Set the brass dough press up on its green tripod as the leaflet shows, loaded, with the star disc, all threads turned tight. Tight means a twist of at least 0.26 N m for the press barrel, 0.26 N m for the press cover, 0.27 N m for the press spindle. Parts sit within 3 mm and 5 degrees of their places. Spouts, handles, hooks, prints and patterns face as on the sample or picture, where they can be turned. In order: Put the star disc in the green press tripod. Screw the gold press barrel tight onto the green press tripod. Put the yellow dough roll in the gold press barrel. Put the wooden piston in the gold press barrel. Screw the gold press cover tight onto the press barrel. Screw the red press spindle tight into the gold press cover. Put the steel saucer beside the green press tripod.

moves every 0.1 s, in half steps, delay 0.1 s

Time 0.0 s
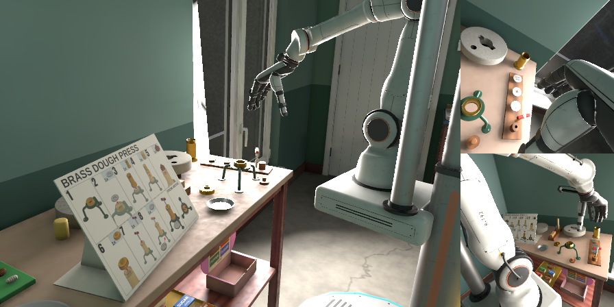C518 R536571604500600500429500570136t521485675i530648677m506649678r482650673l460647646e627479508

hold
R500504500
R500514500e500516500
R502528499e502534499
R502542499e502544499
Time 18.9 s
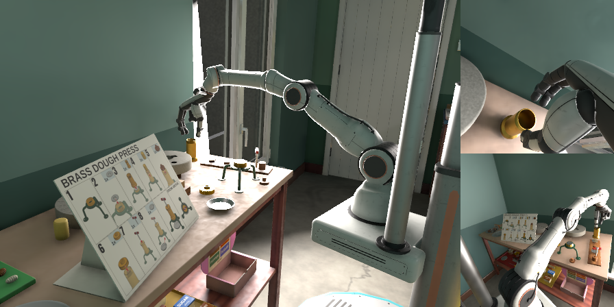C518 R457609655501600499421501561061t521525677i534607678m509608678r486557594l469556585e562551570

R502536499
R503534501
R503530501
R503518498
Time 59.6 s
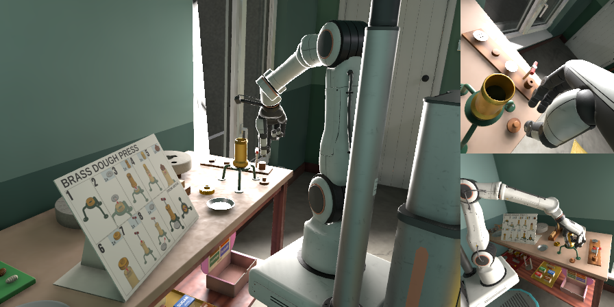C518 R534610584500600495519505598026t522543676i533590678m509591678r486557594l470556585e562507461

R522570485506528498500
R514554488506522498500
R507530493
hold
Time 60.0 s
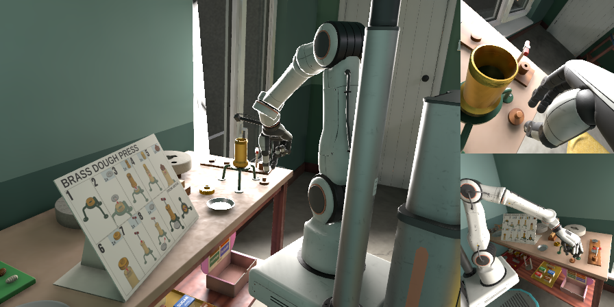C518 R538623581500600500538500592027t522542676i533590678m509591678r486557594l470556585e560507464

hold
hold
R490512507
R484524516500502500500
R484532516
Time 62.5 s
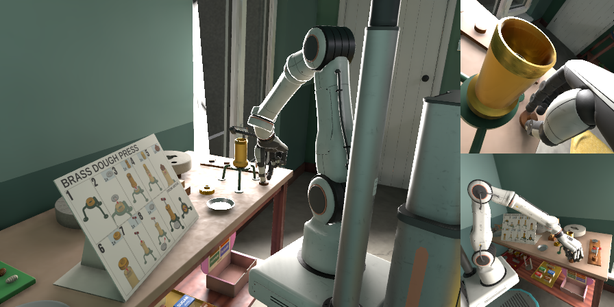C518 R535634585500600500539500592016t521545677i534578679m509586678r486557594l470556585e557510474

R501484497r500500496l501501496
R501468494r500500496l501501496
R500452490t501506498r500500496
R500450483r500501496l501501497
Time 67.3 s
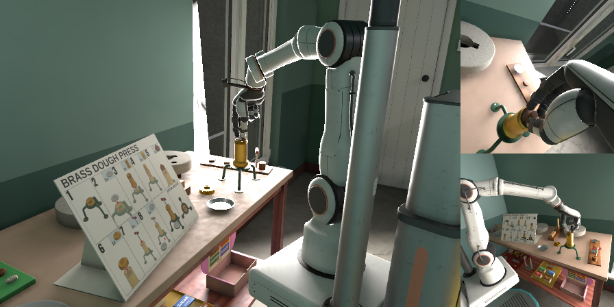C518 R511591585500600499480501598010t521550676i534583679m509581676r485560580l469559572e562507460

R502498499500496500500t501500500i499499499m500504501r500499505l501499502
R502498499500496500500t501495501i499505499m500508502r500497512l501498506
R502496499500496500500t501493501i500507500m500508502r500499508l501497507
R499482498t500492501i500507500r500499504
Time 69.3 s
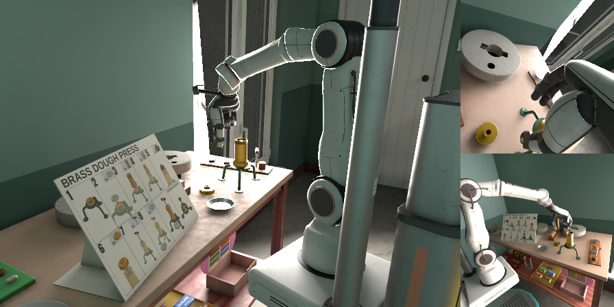C518 R487598571501600500480501598065t521523676i533610678m509610678r486557594l470555585e559507459

R468598464499504503500
R480602470
R490590478499502503500
R497570485
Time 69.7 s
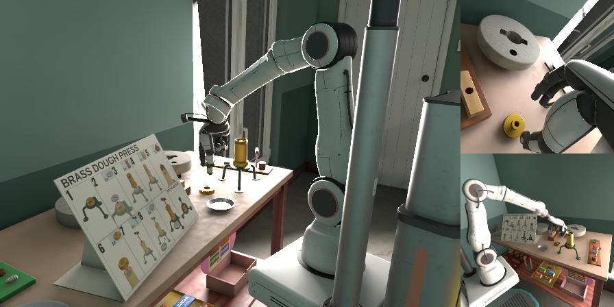C518 R480619563501600500482501598065t521523676i533610678m509610678r486557594l470555585e554508463

R499538491500502500500
R501510497
hold
hold
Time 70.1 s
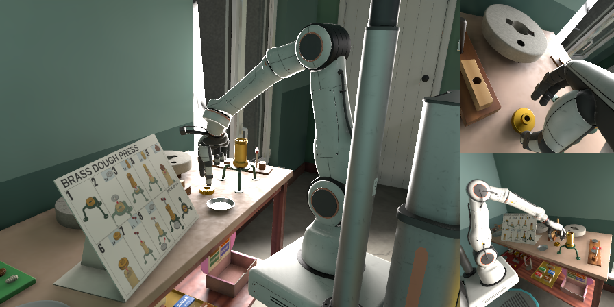C518 R480626562501600500483501599065t521523676i533610678m509610678r486557594l470555585e551509466

hold
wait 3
R503512501
R501526502
R500534500
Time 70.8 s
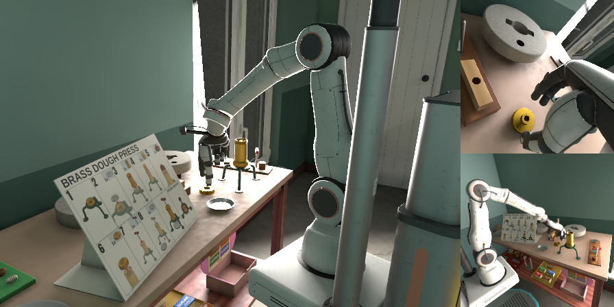C518 R480627562501600500483501599065t521523676i533610678m509610678r486557594l470555585e551509466

R502534499
R502534499
R502530499
R502518499
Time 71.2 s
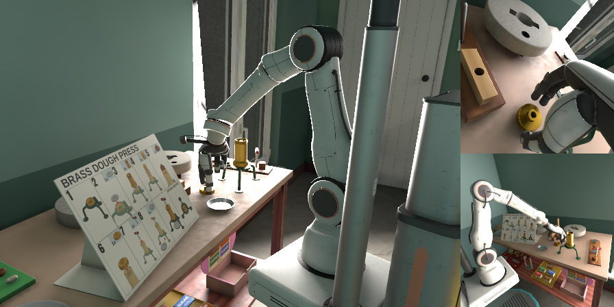C518 R480636562501600499483501599065t521523676i533610678m509610678r486557594l470555585e547510470

hold
hold
Rt500505500i500497500m500497500
Rt500507500i500495500m500495500
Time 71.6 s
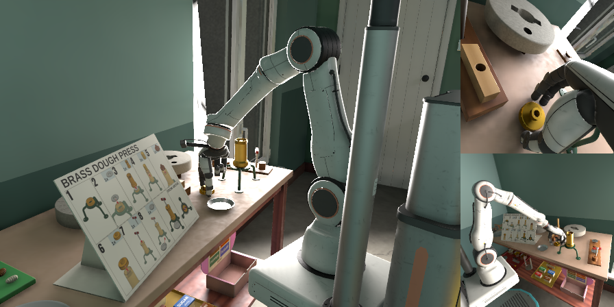C518 R480637562500600500483500599065t521523676i533610678m509610678r486557594l470555585e547510470

Rm500495500
Rt500504500i500495500m500495500
Rt500503500i500495500m500495500
Rt500503500i500495500m500495500
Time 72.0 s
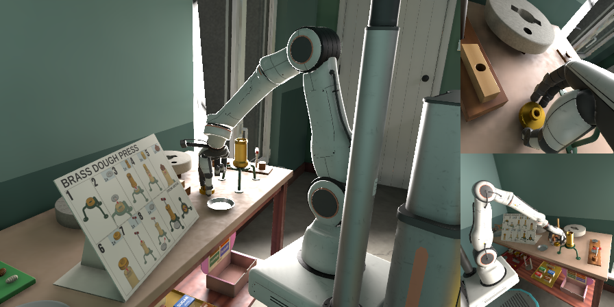C518 R480637562500600500483500599054t521529676i533605678m509604678r486557594l470555585e547510470

Rt500504500i500495500m500499500
Rt500499500i500494500
Rt501507499i500496499m500496499r500500498l500500499
Rt501516497i499493498m500491497r500500496l501501497
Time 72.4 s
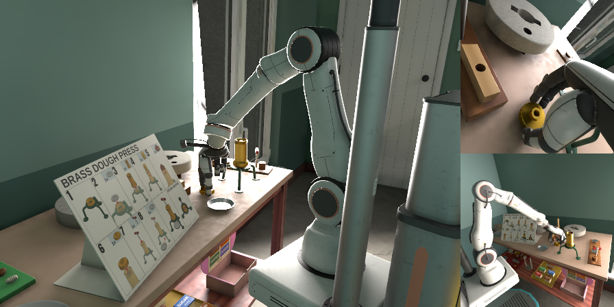C518 R480637562500600500483500599052t521529677i534602679m509602678r486557594l470555585e547510470

R502498499t502524495i499490498m500489497r500500496l501501496
R502486499i499490498r500500496l501501496
R502470499t502523495i499489498m500489497r500500496l501501496
R500450500r500500496
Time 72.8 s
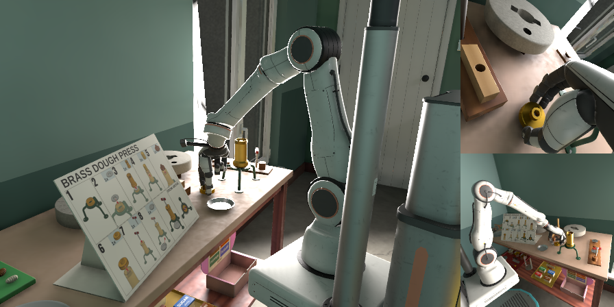C518 R480636562501600499483501599048t522531676i534601678m509601678r486557589l470556580e547510470

R500446500r500501496l500501497
R502464499t501522495r500501496l500501497
R502486499
Rr500501496l500501497
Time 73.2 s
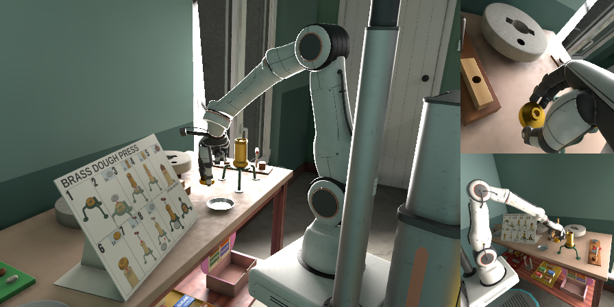C518 R480627562501600500483501599048t521531676i534601678m509601678r486558584l470558576e551509466

hold
R503494501
R504474502500494500500r499502498l500501498
R506450506501490502500
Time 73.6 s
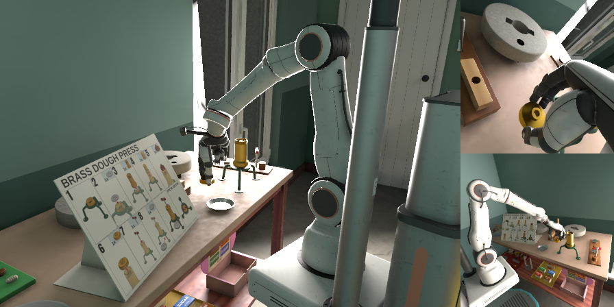C518 R480626562501600499482501598048t521531676i534601678m509601678r486558581l469559574e551509466

R511424512501484502500
R517410515498480501500r500502499
R525404519498480501500
R531408520500480500500
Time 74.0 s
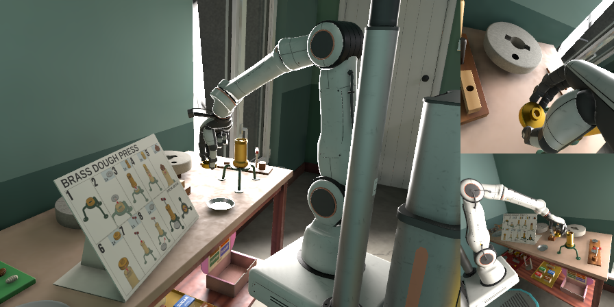C518 R483610565500600500470500595048t521531676i534601678m509601678r486561580l469560572e557507461

R538412525500480500500
R546416529499482498500
R558428536499482498500
R567440542500480500500
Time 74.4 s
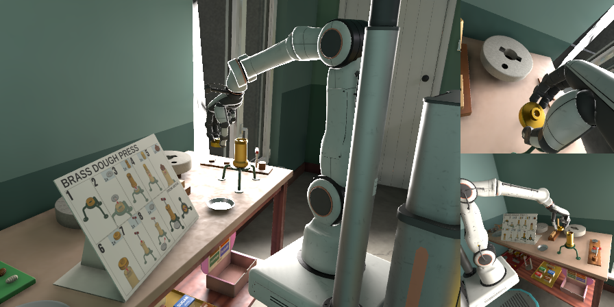C518 R493590572500600499455501589048t521532676i534601678m509601678r486561579l469559572e562506456

R574468549500478500500
R576492552500478500500
R567510546500482500500
R550514534500488500500
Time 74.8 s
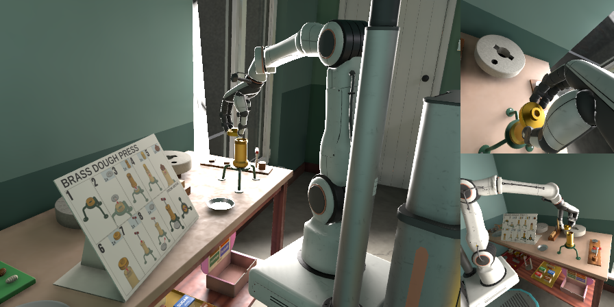C518 R506586581500600499443500582048t521532676i534601678m509601678r486561579l469559572e562507460

R528510517
R511504505502498499500
R501498497
hold
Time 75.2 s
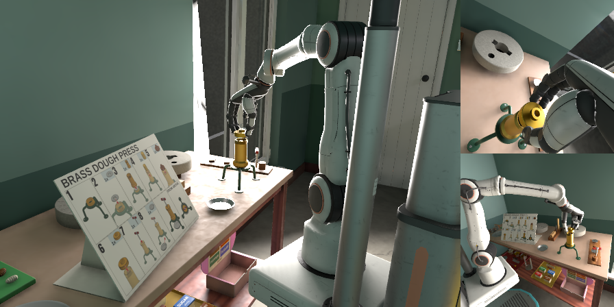C518 R511588585499600499440500580048t521532676i534601678m509601678r486561579l469559572e562507463

hold
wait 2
R501498497t503522495
hold
hold
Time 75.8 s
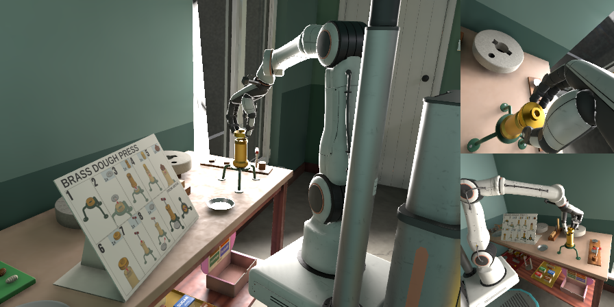C518 R511588585500600499440500580048t522532676i534601678m509601678r486561579l469559572e562507463

hold
R500502500
R502506499
R502508499
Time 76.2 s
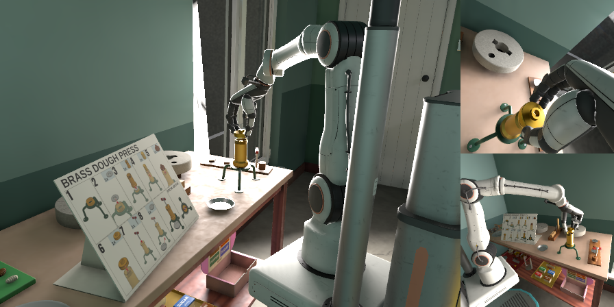C518 R511589585500600500440500580048t522532676i534601678m509601678r486561579l469559572e562507463

R502506499
R502508499
R502508499
R502508499
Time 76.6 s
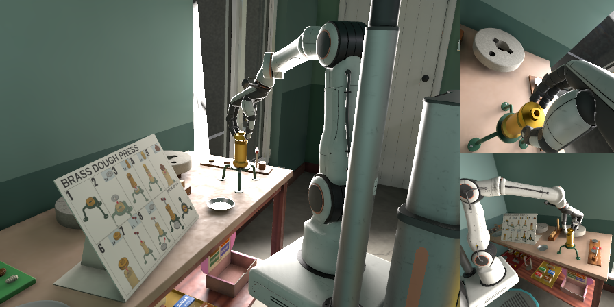C518 R511591585500600499440500580048t522532676i534601678m509601678r486561579l469559572e562507463

R499508498
R499508498
R501508497
R502506499
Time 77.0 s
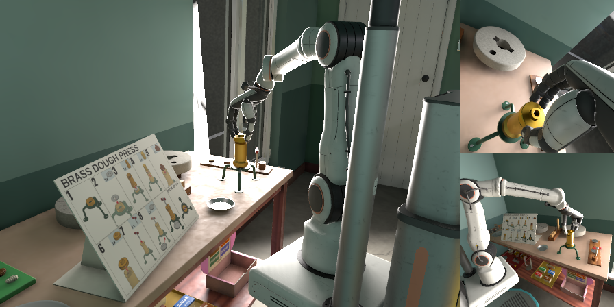C518 R511593585500600500440500580048t522532676i534601678m509601678r486561579l469559572e562507464

Rt501522496
R502498499
hold
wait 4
R501498497500516500500
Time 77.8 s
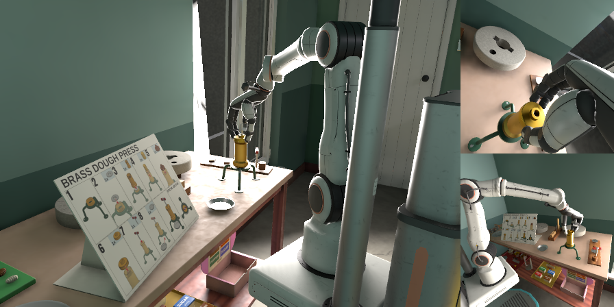C518 R511593585500600499440500580048t522532677i534601678m509601678r486561579l469559572e562507464

R501500497500532500500
R501500497500538500500
R501500497500540500500
R501500497501540497500
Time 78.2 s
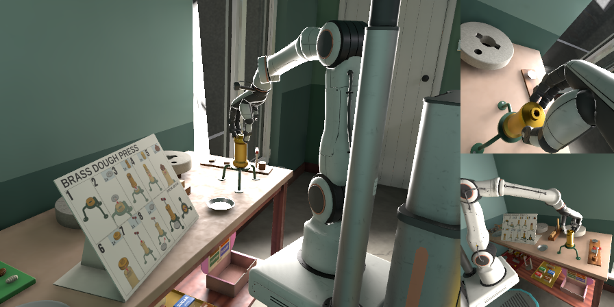C518 R511593585499600499459501591048t522532677i534601678m509601678r486561579l469559572e562507461

R501500497501538497500
R501500497500538500500
R502500499500536500500
R502500499501522497500
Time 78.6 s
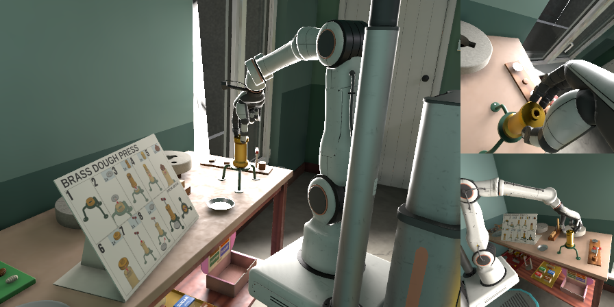C518 R511593585499600499487500599048t522532677i534601678m509601678r486561579l469559572e562507460

R500500500501508497500t500522495
hold
hold
R502500499500502500500t500517496i498492498m500491497
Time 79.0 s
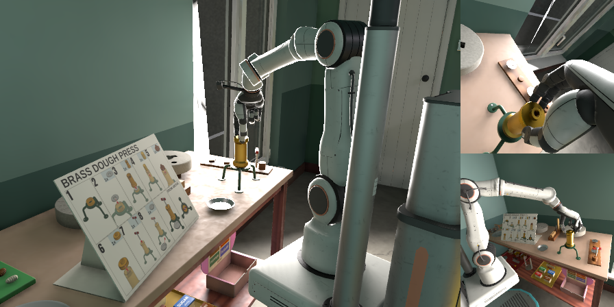C518 R511593585500600500494500600048t522532677i534601678m509601678r486561579l469559572e561507460

R502500499500506500500t500506499i499497499m500497499
R502500499500508500500t500499500i500501500m500501500
R502500499500508500500t500499500m500501500
R501502502t500498500i500502500m500502500
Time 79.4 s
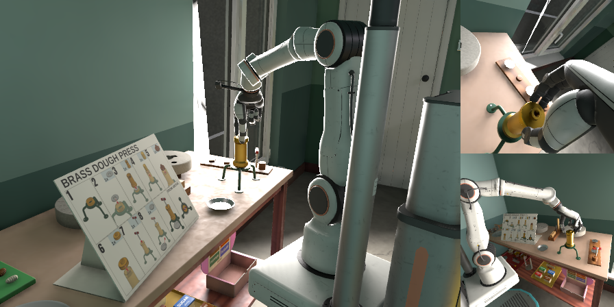C518 R511593585500600500499500600051t521530677i534602678m509602678r486561579l469559572e561507461

R500502507t500498500i500502500m500502500
R501504512t500495500i500506500m500505500r500499502l500499502
R496502515t500493500i500507500m500508500r500500505
R476502521500496500500t501495500r500498505l501497507
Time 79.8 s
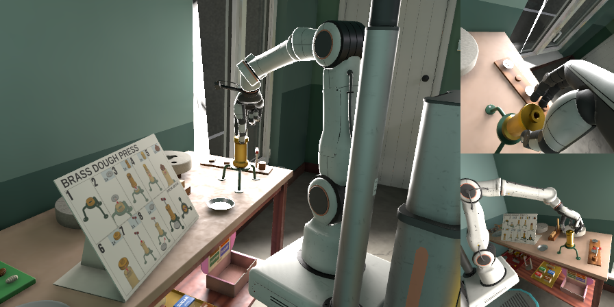C518 R511594586500600499500501600061t521523677i534606678m509606678r486561581l469559573e560507462

R455500530500494500500r500497509l501498504
R458502545500492500500t502502499l501498508
R473500557503492501500t501506499r500501505
R503500558503492501500t498508499r500500503l501499506
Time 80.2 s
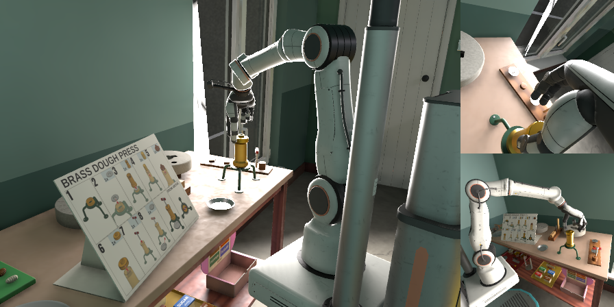C518 R503595594500600498495502600075t525514677i534610678m509611678r486557590l469556580e556509470

R529500553503490501500t495509500r500500503
R550500534501490502500t493507500
R562500514501490502500t488503500r500499502
R561500483503490501500t489496500
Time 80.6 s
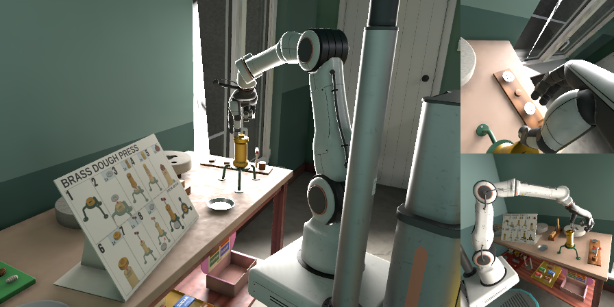C518 R509595604500600498490502599059t526531676i534611678m509611678r486558593l470555585e554511477

R547500459503490501500t492492500
R524500443502490499500t496490501
R501500437500492500500t500490501
R474500443500492500500t503492501
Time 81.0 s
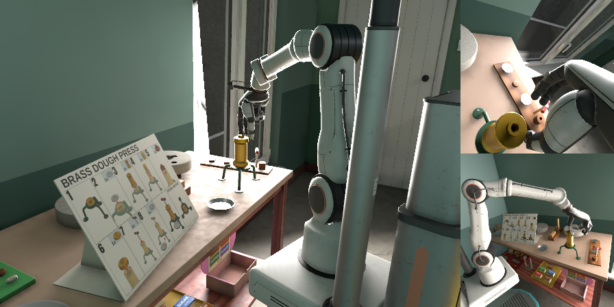C518 R517595595500600500483500598064t514525676i534611678m509611678r486557594l470555585e559508469

R455500455500492500500t505495501
R441500480499492498500t507498501
R436500505497492499500t507502500
R445500530498492501500t507505500
